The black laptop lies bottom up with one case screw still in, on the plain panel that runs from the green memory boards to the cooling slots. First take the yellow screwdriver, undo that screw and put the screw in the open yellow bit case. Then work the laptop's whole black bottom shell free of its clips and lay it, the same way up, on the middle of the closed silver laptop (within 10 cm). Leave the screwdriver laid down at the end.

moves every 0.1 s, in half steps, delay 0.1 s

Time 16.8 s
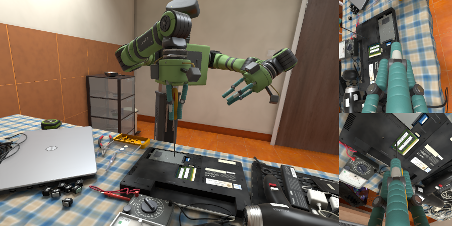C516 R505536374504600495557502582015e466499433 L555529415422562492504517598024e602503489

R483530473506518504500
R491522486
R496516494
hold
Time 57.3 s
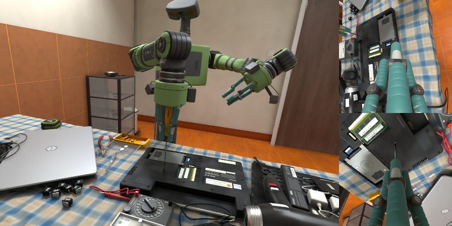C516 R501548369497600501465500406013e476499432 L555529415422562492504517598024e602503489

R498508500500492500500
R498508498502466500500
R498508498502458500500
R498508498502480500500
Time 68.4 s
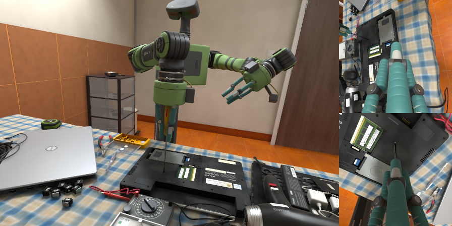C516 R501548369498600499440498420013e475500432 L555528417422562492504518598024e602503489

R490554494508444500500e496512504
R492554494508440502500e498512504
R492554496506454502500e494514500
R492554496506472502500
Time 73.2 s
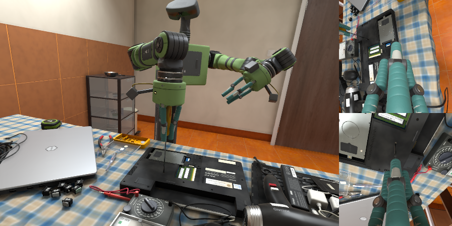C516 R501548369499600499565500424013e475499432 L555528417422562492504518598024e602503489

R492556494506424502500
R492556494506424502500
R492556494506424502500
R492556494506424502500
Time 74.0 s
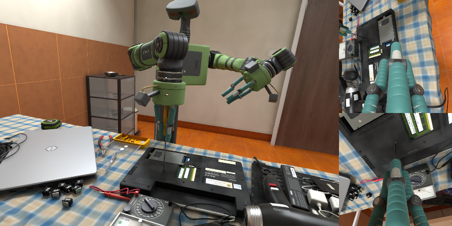C516 R501548369499600499600501499013e474499432 L555528417422562492504518598024e602503489

R492556494506468502500e500512500
hold
hold
hold
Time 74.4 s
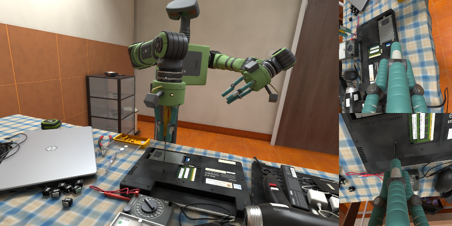C516 R501548369499600499599501517013e474498432 L555528417422562492504518598024e602503489

hold
hold
hold
R496542494
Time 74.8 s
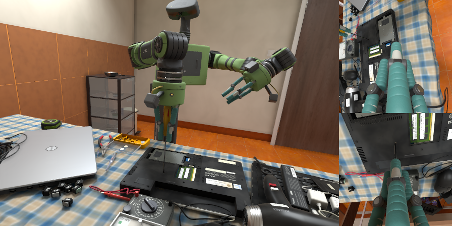C516 R501548369499600499598501517013e474498432 L555528417422562492504518598024e602503489

R498526492
R500510490
R500496488506506500500
R500494492502544500500
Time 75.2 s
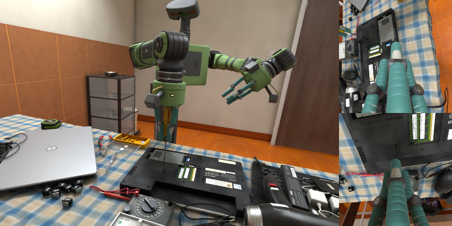C516 R501548368499600500598501518013e476497432 L555529416422562492504518598024e602503489

R502494496498588502500
R502494502496624502500
R500496502498642502500
R500500502498648502500
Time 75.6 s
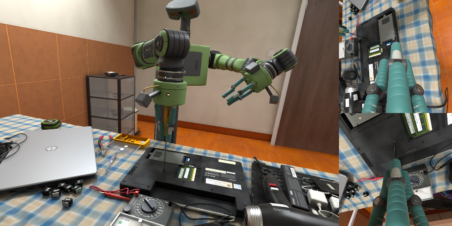C516 R501547367498600501599502484013e478496432 L555529415422562492504517598024e602503489

R500502500500650502500
R502502500500650504500
R502500502498650502500
R502500502498650502500
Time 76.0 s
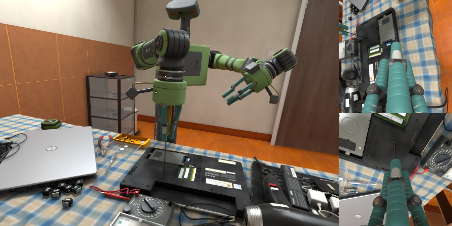C516 R501547367498600502558502418013e478497432 L555529415422562492504517598024e602503489

R500502500498650502500e494500502
R500502500498650502500
R502502500498650502500
R504500500498650502500
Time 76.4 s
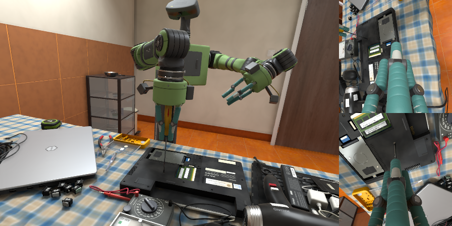C516 R501547368498600502472501404013e478497432 L555529415422562492504517598024e602503489

R502500500498650502500
R502500500498650502500
R500502500498650502500
R500502500498650502500
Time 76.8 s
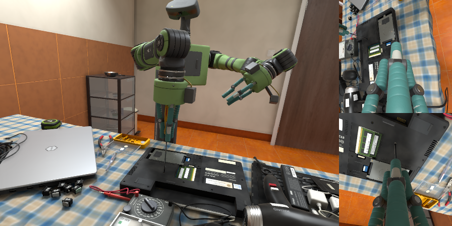C516 R501547368499600501417500445013e478498432 L555529415422562492504517598024e602503489

R500502498498652502500
R500500498498652502500
R502500498498652504500
R500500498498650502500e510492500
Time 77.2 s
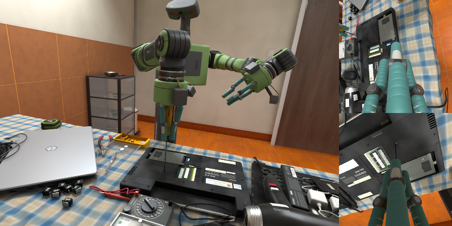C516 R501547367499600501402498522013e479498432 L555529415422562492504517598024e602503489

R500500498498650502500 Le500500500
R498500498498650502500e502492498
R498502500498650502500
R496500498498650502500
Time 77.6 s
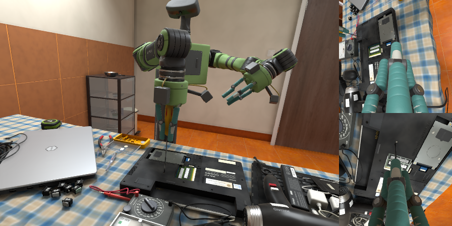C516 R502547367499600501448498585013e480498432 L555529415422562492504517598024e602503489

R498498500498650502500
R498500502498650502500
R498500502498644502500
R500502502498606502500
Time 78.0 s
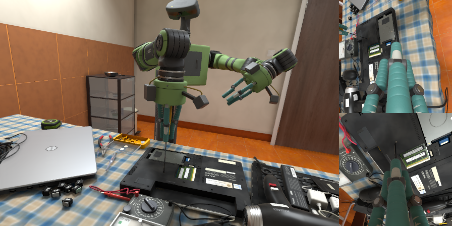C516 R501547367499600501524499597013e480498432 L555529415422562492504517598024e602503489

R500500498500562502500
hold
R500500500500508500500
hold
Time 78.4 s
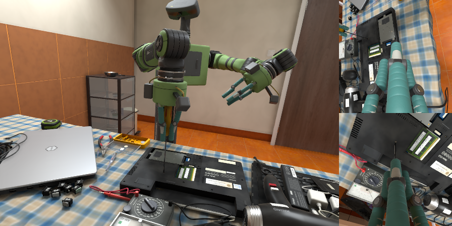C516 R501547367498600502565500576013e480498432 L555529415422562492504517598024e602503489

hold
hold
hold
R502502502
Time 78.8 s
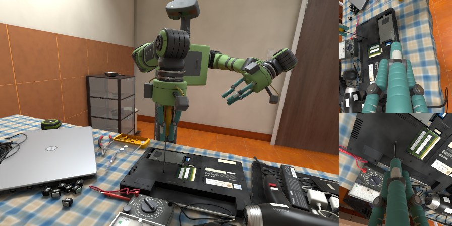C516 R501547367498600501566500575013e479499432 L555529415422562492504517598024e602503489

R500504504500500498500
R496516506
R494528506500494498500
R494526504500456498500
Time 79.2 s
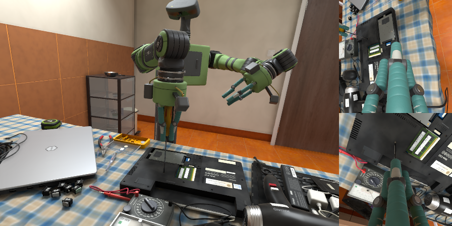C516 R501548368499600501566500575013e478500432 L555529415422562492504517598024e602503489

R498526504500412500500
R498526502502376500500
R498526498504358500500
R496526500504352500500e496498498
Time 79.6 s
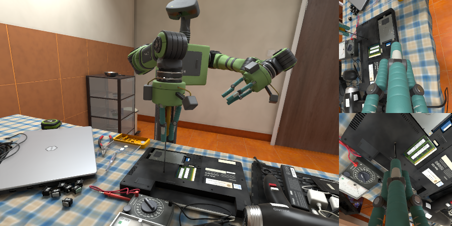C516 R501548368500600499537501593013e475502432 L555529416422562492504518598024e602503489

R496526498504350500500e498496500
R498526500504350502500
R498526498504348502500
R498526500502348502500
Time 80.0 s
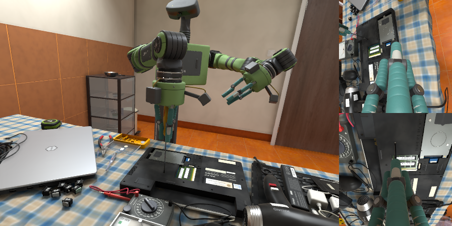C516 R501548368500600499461501592013e475500432 L555529416422562492504518598024e602503489

R498526500502348502500
R496526500502350500500
R496526498504350500500
R496526498504350500500
